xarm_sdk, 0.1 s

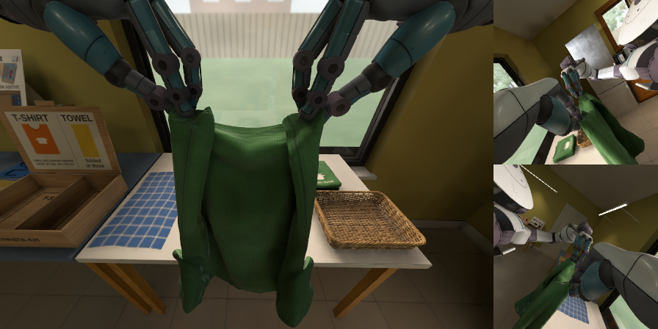R 444 -85 523, 5 47 -88, 9 87 48, 0, tips 21 46 155, 29 63 155, 6 62 154. L 451 89 524, 3 -47 -88, -8 88 -47, 0, tips 16 -51 153, 31 -65 155, 5 -66 155. Base. Head 0 35. Camera 234 0 582, 82 0 -57, 0 -100 0
right.set_servo_cartesian([444.0, -84.9, 523.3, 151.5, -0.2, 174.1])
right.set_gripper_position(0)
right.move_thumb(20.9, 45.5, 154.8)
right.move_index(29.0, 63.4, 154.9)
right.move_middle(6.2, 62.3, 154.1)
left.set_servo_cartesian([451.3, 89.3, 524.4, -152.2, -0.6, -175.4])
left.set_gripper_position(0)
left.move_thumb(16.4, -50.7, 153.2)
left.move_index(30.8, -65.0, 155.5)
left.move_middle(5.5, -66.4, 154.7)
base.move(0.0, 0.0, 0.0)
head.move(0.0, 34.9)

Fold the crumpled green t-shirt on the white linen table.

right.set_servo_cartesian([443.1, -85.1, 523.9, 151.6, -0.3, 174.2])
right.move_thumb(25.0, 79.1, 141.9)
right.move_index(28.6, 42.8, 146.1)
right.move_middle(6.4, 54.6, 149.6)
left.set_servo_cartesian([450.4, 89.5, 524.8, -152.2, -0.6, -175.5])
left.set_gripper_position(1)
left.move_thumb(24.4, -78.2, 141.5)
left.move_index(28.8, -46.0, 147.4)
left.move_middle(6.4, -56.6, 149.7)
base.move(-0.1, -0.1, 0.0)
